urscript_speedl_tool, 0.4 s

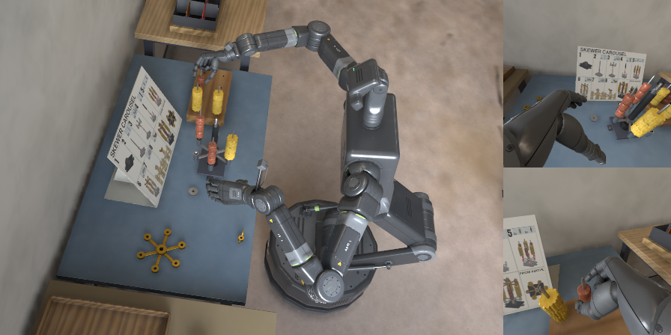R -32 1472 1473, -38 77 -52, -81 -1 59, 26, tips 15 18 124, 15 75 126, 6 44 74, -10 40 66, -21 39 59. L 83 1410 941, -4 72 69, 100 0 6, 96, tips 15 12 123, 21 -106 124, 4 -106 125, -13 -107 122, -28 -104 102. Base. Camera 1626, 9 81 58, 99 -11 0

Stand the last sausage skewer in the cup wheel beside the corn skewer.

speedl(in_tool([0.003, -0.002, 0.001, 0.00, 0.00, 0.00]), a=5) # right
rq_move(187) # right
set_thumb([0.000, 0.000, 0.000]) # right
set_index([0.000, 0.000, 0.000]) # right
set_middle([0.000, 0.000, 0.000]) # right
set_ring([0.000, 0.000, 0.000]) # right
set_little([0.000, 0.000, 0.000]) # right
speedl(in_tool([0.000, 0.000, 0.000, 0.00, 0.00, 0.00]), a=5) # left
rq_move(0) # left
set_thumb([0.000, 0.000, 0.000]) # left
set_index([0.000, 0.000, 0.000]) # left
set_middle([0.000, 0.000, 0.000]) # left
set_ring([0.000, 0.000, 0.000]) # left
set_little([0.000, 0.000, 0.000]) # left
set_base([0.000, 0.000, 0.000])
